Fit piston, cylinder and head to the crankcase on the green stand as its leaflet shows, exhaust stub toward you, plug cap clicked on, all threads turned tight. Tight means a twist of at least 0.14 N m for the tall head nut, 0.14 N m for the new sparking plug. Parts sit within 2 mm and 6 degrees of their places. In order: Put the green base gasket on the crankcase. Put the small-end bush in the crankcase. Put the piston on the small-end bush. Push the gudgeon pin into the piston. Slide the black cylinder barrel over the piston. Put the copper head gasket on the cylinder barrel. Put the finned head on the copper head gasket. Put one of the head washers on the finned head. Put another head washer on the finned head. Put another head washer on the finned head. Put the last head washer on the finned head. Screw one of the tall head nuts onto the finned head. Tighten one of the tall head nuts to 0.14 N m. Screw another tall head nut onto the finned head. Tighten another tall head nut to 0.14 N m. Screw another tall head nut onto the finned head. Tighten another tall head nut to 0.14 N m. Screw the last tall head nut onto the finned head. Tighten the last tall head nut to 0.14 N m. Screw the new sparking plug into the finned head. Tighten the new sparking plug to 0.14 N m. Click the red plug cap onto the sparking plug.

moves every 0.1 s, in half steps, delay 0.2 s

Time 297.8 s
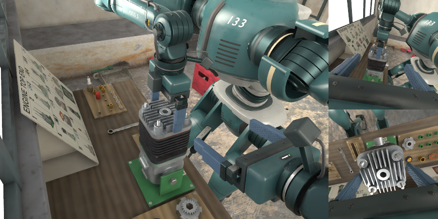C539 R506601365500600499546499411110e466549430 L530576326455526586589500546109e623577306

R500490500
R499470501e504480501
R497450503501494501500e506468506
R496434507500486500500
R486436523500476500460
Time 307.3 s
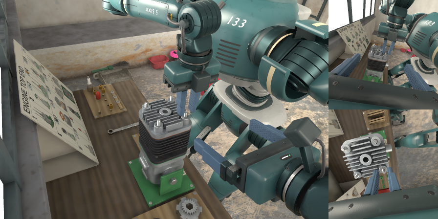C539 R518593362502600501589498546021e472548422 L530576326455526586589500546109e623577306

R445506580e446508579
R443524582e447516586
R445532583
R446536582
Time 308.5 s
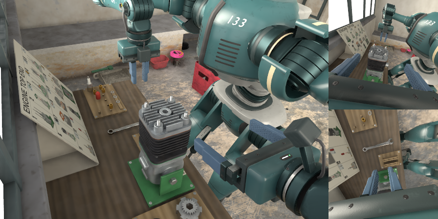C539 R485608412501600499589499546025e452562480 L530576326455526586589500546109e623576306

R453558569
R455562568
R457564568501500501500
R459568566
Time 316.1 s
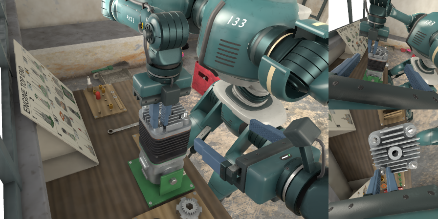C539 R502598353499600499589501546015e471553421 L530576326455526586589500546109e623576306

R500500500500500500506
hold
hold
R500496500
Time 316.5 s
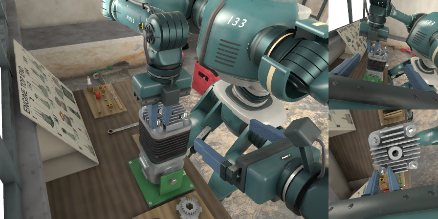C539 R502598353499600499589501546021e471553421 L530576326455526586589500546109e623576306

R497478503
R493460510
R480460534
R466472559500500500504e462484552
R457496579501500499500e449498573
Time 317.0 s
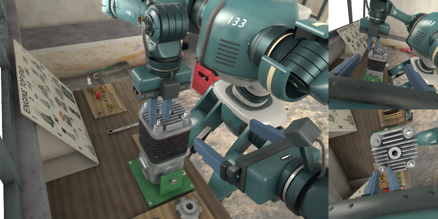C539 R502593354499600499589501546021e471551422 L530576326455526586589500546109e623576306

R456520589
R459534592
R459540592
R459544592
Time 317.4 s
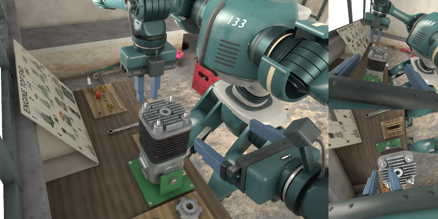C539 R494592370499600499589501546025e461551437 L530576326455526586589500546109e623577306

R460546588
R462548586e479524598
R462550589e486528602
R463550588e494528602
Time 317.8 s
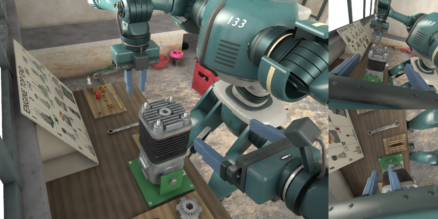C539 R485601390499600499589501546025e453558458 L529576326455526586589500546109e623577306

R463552585
R463552585
R463552585501500499500
R464554583
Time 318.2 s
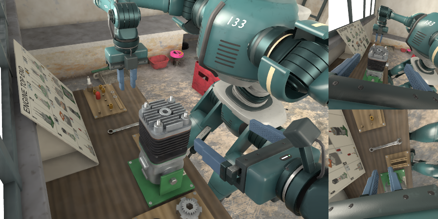C539 R476612409499600499589501546025e452564481 L530576326455526586589500546109e623577306

R466556582
R466558582
R466558582503500500500
R467558581
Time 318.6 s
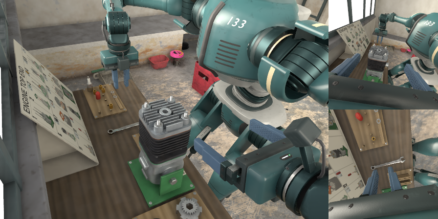C539 R468624428500600499589500546025e458570503 L529576326455526586589500546109e623577306

R467560578
R469562576
R472562568500500500500
R483556548e524500524
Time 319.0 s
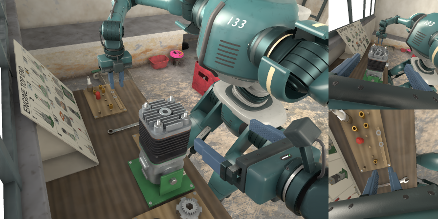C539 R461638446500600500589500546025e469573520 L530576326455526586589500546109e623577306

R491544528e510496510
R496524513e503498503
R497508503e500502500
hold
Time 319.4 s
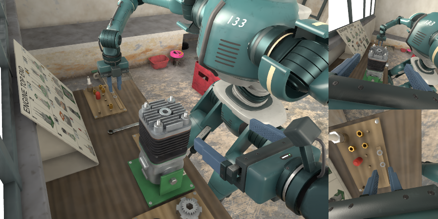C539 R457650457500600500589500546025e475573527 L529576326455526586589500546109e623576306

hold
hold
hold
R500516500500500500497
R500532500500500500497
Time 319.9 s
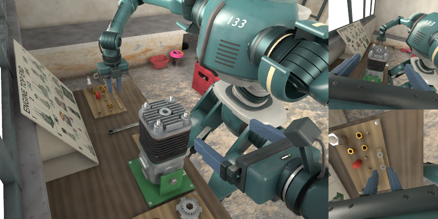C539 R456651458500600500589500546025e475573527 L530576326455526586589500546109e623577306

R500536500 L500500500
R500532500
R500518500
hold
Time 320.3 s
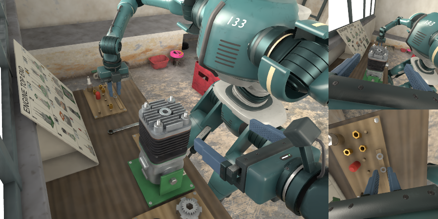C539 R456656457500600500589500546022e474575526 L529576326455526586589500546109e623577306

R500500500
R500500500500500500489
hold
hold
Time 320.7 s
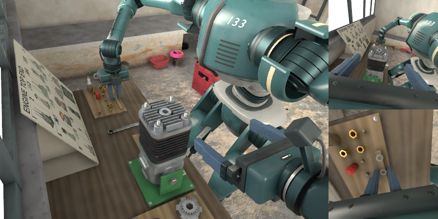C539 R456659457500600500589500546022e473575525 L530576326455526586589500546109e623577306

hold
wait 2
R504480493
R509458480
R517442460
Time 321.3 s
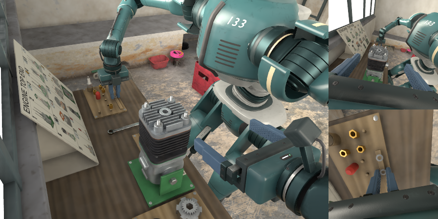C539 R456658457500600500589500546015e473575525 L530576326455526586589500546109e623577306

R524434439
R531432427
R534432421
R534432421
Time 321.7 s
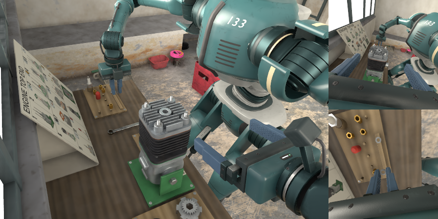C539 R461645447500600500589500546015e470574522 L530576326455526586589500546109e623577306

R534434421e455484421
R534436421
R533436419500502500500
R534436418
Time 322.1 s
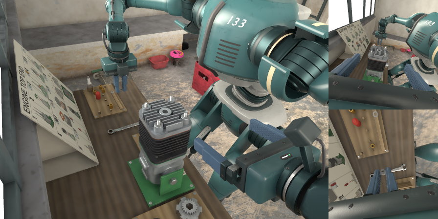C539 R468630429500600500589500546015e460572506 L530576326455526586589500546109e623577306

R534436418
R534438418
R536438417e492462401 Le500500500
R536440417
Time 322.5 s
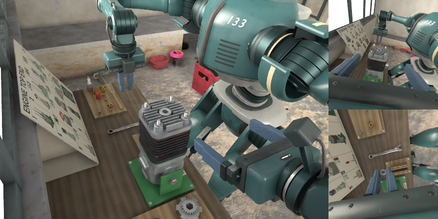C539 R476615411500600501589500545015e452568485 L530576326455526586589500546109e623577306

R537440415
R537444415499500501500
R537444415
R537448415
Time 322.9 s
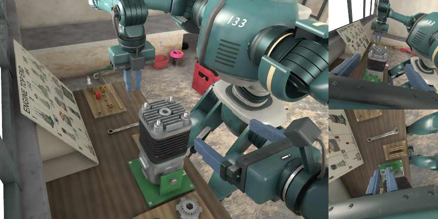C539 R484602392500600501589499545015e452560462 L530576326455526586589500546109e623577306

R536456419
R530476431
R521496451
R511504475
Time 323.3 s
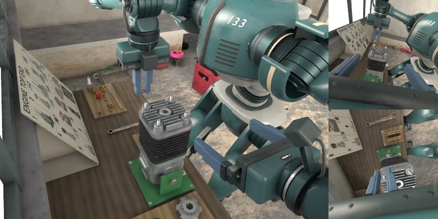C539 R492591374500600501589500545015e458552442 L530576326455526586589500546109e623577306

hold
hold
hold
R499512499499500499500e497500506
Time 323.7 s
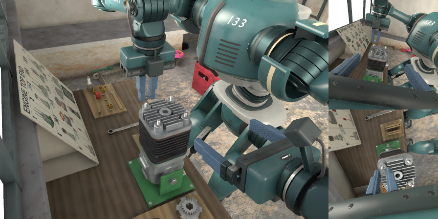C539 R494592369500600501589500545015e462552435 L530576326455526586589500546109e623577306

R499524499
R500528500
R501524499
R500514500
